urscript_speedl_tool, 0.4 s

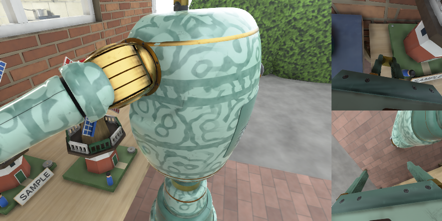R 136 594 854, 0 100 -1, -53 -1 -85, 110. L -645 583 359, -55 74 38, 56 0 83, 23. Base. Camera 1402, 0 51 86, 100 1 0

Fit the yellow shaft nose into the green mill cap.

speedl(in_tool([0.000, 0.000, 0.000, 0.00, 0.00, 0.00]), a=5) # right
rq_move(0) # right
speedl(in_tool([-0.082, 0.018, -0.096, 0.01, 0.03, 0.00]), a=5) # left
rq_move(255) # left
set_base([0.000, 0.000, 0.000])
